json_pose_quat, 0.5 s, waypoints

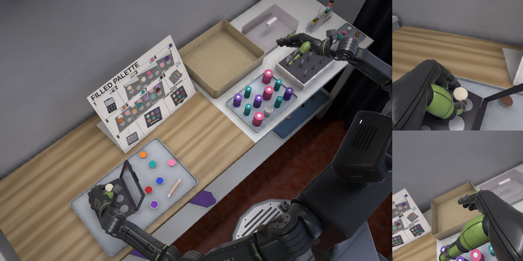R 505 -305 295, 41 75 -52, 86 -51 -7, 96, tips 15 -12 123, 21 106 124, 4 106 125, -13 107 122, -28 104 102. L 609 498 52, 33 -54 -77, -85 -53 0, 14, tips 14 -26 124, 15 -66 125, 7 -45 63, -10 -43 56, -22 -42 51. Base. Camera 72 558 1378, 33 -32 -89, -67 -74 1
{"right": {"position": [0.505, -0.305, 0.295], "rotation": [0.266, -0.766, -0.416, -0.411], "gripper": 0.096, "thumb": [0.015, -0.012, 0.123], "index": [0.021, 0.106, 0.124], "middle": [0.004, 0.106, 0.125], "ring": [-0.013, 0.107, 0.122], "little": [-0.028, 0.104, 0.102]}, "left": {"position": [0.609, 0.498, 0.052], "rotation": [0.163, 0.823, -0.458, 0.294], "gripper": 0.014, "thumb": [0.014, -0.026, 0.124], "index": [0.015, -0.066, 0.125], "middle": [0.007, -0.045, 0.063], "ring": [-0.010, -0.043, 0.056], "little": [-0.022, -0.042, 0.051]}, "base": [0.000, 0.000, 0.000]}

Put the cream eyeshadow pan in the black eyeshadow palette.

{"left": {"position": [0.606, 0.482, 0.037], "gripper": 0.000, "thumb": [0.015, -0.038, 0.121], "index": [0.016, -0.056, 0.122], "little": [-0.021, -0.041, 0.052]}}
